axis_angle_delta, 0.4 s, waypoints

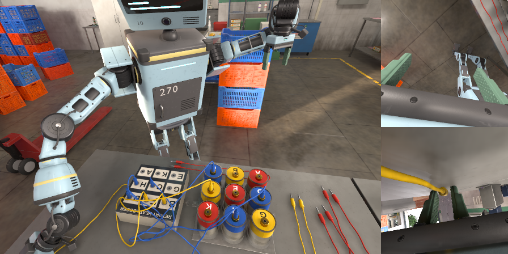R 467 -743 15, 20 -82 -54, 97 24 -1, 22. L 328 377 439, 1 0 -100, 0 -100 0, 110. Base. Camera 904 -326 710, -74 35 -58, 45 89 -4

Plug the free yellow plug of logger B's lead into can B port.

right position: 0.0 0.1 -0.1; rotation: -0.35 0.92 -0.19 0.3; gripper: 0.0
left position: 0.0 0.0 0.0
base: 0.0 0.0 0.0
